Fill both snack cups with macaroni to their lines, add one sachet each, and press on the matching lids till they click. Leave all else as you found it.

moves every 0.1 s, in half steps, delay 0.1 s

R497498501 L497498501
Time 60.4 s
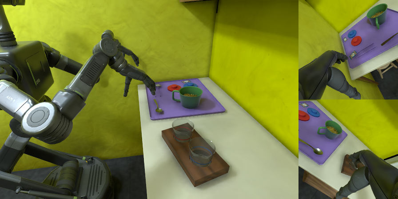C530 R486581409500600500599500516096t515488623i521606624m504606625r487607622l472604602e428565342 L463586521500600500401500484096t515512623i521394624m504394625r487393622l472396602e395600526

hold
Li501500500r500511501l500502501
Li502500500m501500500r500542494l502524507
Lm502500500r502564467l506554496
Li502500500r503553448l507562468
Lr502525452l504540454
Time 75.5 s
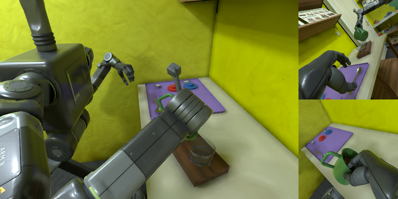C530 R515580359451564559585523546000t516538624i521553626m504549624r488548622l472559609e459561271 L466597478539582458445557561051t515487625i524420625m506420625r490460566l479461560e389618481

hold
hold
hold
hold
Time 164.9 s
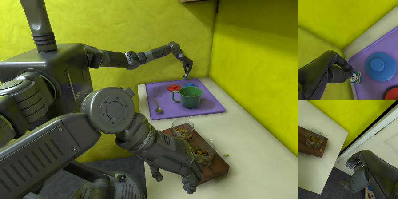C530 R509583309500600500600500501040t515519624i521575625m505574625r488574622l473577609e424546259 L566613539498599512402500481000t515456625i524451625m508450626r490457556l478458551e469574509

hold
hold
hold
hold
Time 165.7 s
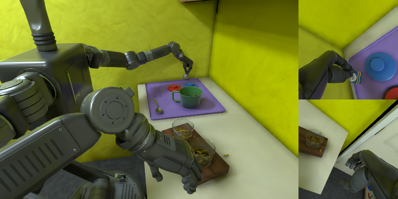C530 R509583309500600500600500501040t515519624i521575625m505574625r488574622l473577609e424546259 L566613539498599512402500481000t515456625i524451625m508450626r490457556l478458551e469574509

hold
hold
hold
hold
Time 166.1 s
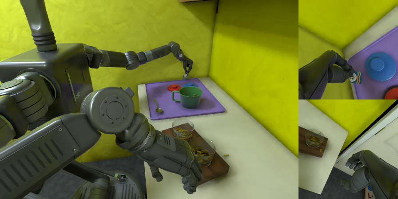C530 R509583309500600500600500501040t515519624i521575625m505574625r488574622l473577609e424546259 L566613539498599512402500481000t515456625i524451625m508450626r490457556l478458551e469574509

hold
hold
hold
hold
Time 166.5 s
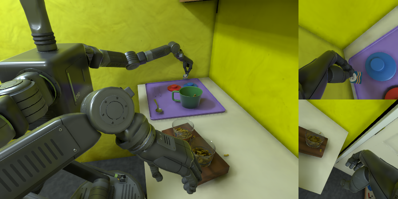C530 R509583309500600500600500501040t515519624i521575625m505574625r488574622l473577609e424546259 L566613539498599512402500481000t515456625i524451625m508450626r490457556l478458551e469574509

hold
hold
hold
hold
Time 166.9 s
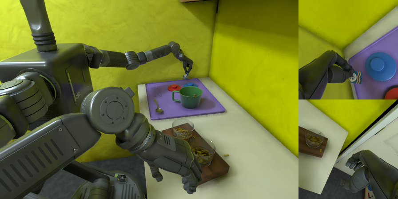C530 R509583309500600500600500501040t515519624i521575625m505574625r488574622l473577609e424546259 L566613539498599512402500481000t515456625i524451625m508450626r490457556l478458551e469574509

hold
hold
hold
hold
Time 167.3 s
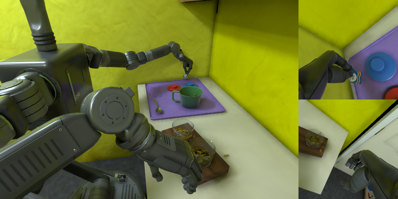C530 R509583309500600500600500501040t515519624i521575625m505574625r488574622l473577609e424546259 L566613539498599512402500481000t515456625i524451625m508450626r490457556l478458551e469574509

hold
hold
hold
hold
